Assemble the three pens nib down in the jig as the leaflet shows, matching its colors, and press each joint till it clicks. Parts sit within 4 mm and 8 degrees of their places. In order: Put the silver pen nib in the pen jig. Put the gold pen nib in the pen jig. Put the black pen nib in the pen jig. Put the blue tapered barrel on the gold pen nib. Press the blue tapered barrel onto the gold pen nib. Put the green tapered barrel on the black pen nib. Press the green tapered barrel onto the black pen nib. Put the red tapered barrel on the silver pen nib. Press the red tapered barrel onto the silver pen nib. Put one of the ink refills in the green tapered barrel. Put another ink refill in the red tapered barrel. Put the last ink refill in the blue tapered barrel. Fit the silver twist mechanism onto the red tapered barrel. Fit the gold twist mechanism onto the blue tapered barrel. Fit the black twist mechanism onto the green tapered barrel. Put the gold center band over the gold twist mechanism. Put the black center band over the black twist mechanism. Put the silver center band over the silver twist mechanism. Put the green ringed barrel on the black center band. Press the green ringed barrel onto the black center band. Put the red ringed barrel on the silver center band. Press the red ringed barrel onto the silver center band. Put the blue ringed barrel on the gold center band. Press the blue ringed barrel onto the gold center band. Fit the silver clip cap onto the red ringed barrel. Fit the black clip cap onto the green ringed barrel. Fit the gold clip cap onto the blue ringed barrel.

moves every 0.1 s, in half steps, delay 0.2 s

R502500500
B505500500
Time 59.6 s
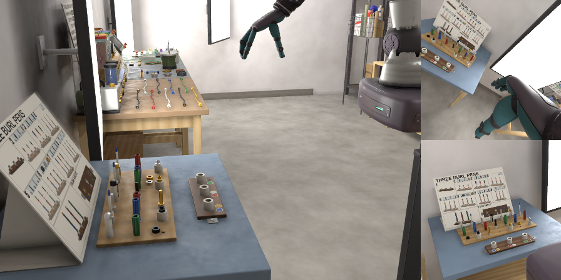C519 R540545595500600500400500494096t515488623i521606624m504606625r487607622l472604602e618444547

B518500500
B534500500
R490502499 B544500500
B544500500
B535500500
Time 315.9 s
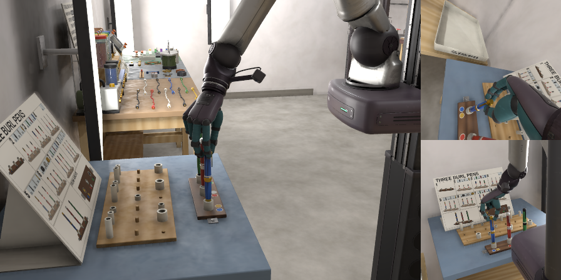C519 R497586493499600499452499412018t515531624i524562625m506564625r490543556l478541551e554461510

Rr500501503l500500503
R500496502r500500502l500500502
R500486502r500500502
R500474502
R502466502r500500501l501500501
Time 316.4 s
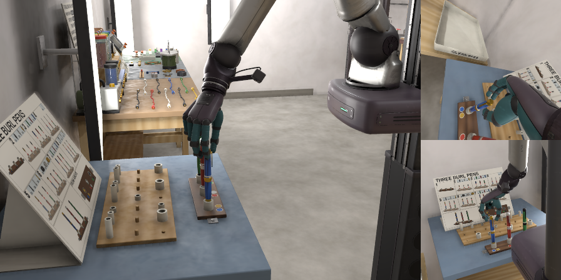C519 R497586493499600499452499412029t515525624i524568625m506569625r490541564l478540558e554461510

R502464502r500499501
R502472502
R502482502r500499501
hold
hold
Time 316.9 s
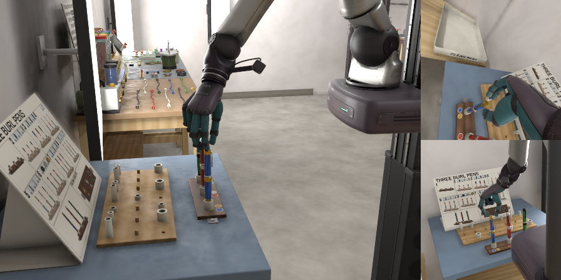C519 R497581493499600499452499412029t515525624i524568625m506569625r490540565l479540559e558458511

hold
hold
R502486502t500487500i500513500m500513500
R505472506t500483500i500517500m500517500
R509456515i500515500m500515500
R516446527500502500500
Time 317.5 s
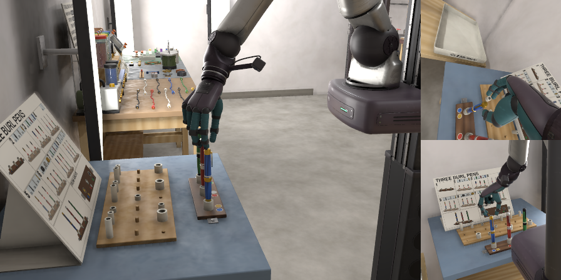C519 R497579493499600499452499412040t515520624i524574625m506575625r490540566l479540559e559457512

R521452534500510500500e547474514
R528466542500522498500
R535478557500530498500
R543484573500536498500
R554486592500542500500
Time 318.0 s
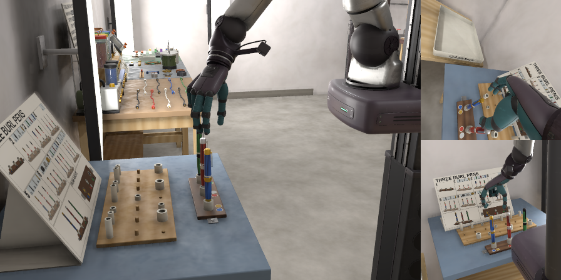C519 R500571498499600499447499415063t515508624i524585625m506586625r490540566l479540559e567452514

R561484603500546500500
R566484607502546498500
R561486599502544498500
R549490580502536498500
R537492559500526498500
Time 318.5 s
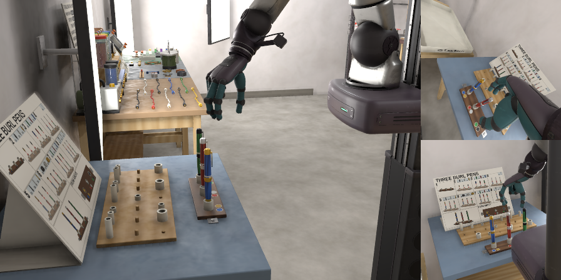C519 R511568516499600499425499434063t515508624i524585625m506586625r490540566l479540559e579447522

R523496536
R512498519
R505500508502502500500
hold
hold
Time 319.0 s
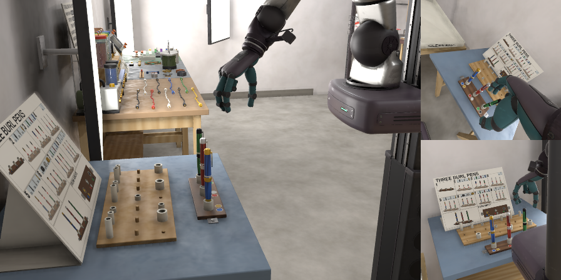C519 R517567525500600499416500445063t515508624i524585625m506586625r490540566l479540559e587445526

hold
hold
hold
hold
hold
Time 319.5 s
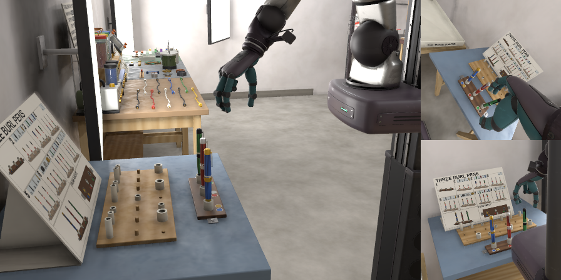C519 R517567526500600500416500446063t515508624i524585625m506586625r490540566l479540559e587445526

hold
hold
hold
hold
hold
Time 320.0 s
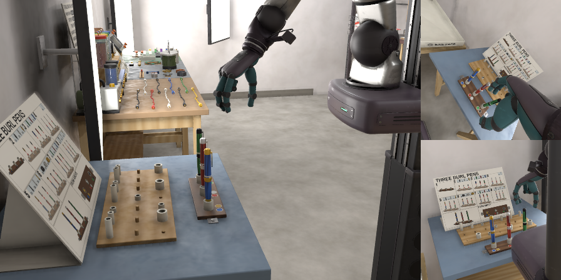C519 R517567525500600500416500446063t515508624i524585625m506586625r490540566l479540559e587445526

done
